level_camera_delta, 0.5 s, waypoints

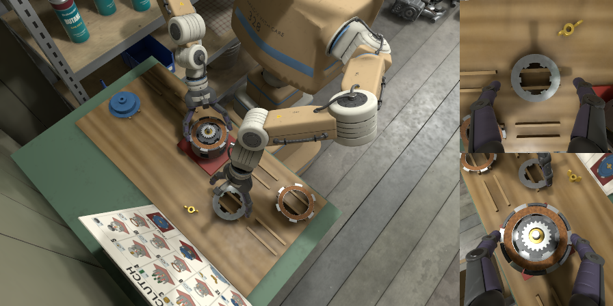R -50 865 494, 18 84 -52, -96 3 -28, 118, tips 0 -68 146, 0 66 147. L 19 906 297, -16 97 -17, -72 0 69, 126, tips 0 72 146, 0 -71 147. Base. Camera 970, 2 90 44, 100 -2 0

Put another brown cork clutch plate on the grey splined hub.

R499508500500500500485t500510503i500484503 L500500500500500500499t500500500i500500500 B500500500
